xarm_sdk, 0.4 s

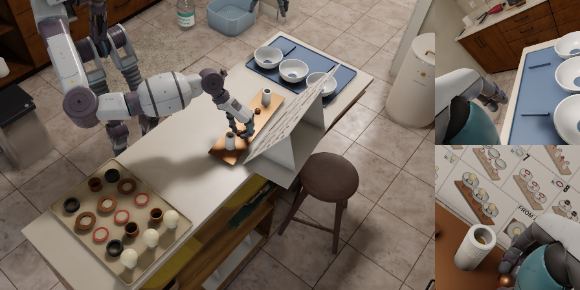R 757 155 42, -1 -1 -100, 91 41 -1, 19, tips 23 39 153, 33 78 154, 9 79 154. L 381 611 195, 1 0 -100, -70 -71 0, 119, tips 22 14 152, 34 -130 153, 9 -130 155. Camera 1558 -551 1267, -50 38 -78, 60 80 0
right.set_servo_cartesian([757.0, 155.5, 42.3, -179.4, 0.5, 114.0])
right.set_gripper_position(138)
right.move_thumb(23.2, 38.7, 152.6)
right.move_index(33.3, 77.6, 153.5)
right.move_middle(8.7, 79.4, 153.8)
left.set_servo_cartesian([381.4, 610.6, 195.3, -179.9, -0.4, -44.7])
left.set_gripper_position(850)
left.move_thumb(21.9, 13.5, 151.6)
left.move_index(33.9, -130.1, 153.4)
left.move_middle(8.7, -129.8, 154.8)

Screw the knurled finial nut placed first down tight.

right.set_servo_cartesian([757.4, 155.6, 42.7, -179.7, -0.5, 150.7])
right.set_gripper_position(156)
right.move_thumb(21.2, 36.7, 153.5)
right.move_index(33.3, 81.6, 154.5)
right.move_middle(8.7, 75.4, 154.9)
left.set_servo_cartesian([381.8, 612.3, 194.1, -179.9, -0.3, -44.7])
left.move_thumb(21.8, 13.6, 151.5)
left.move_index(33.1, -129.6, 153.3)
left.move_middle(8.7, -129.9, 154.8)
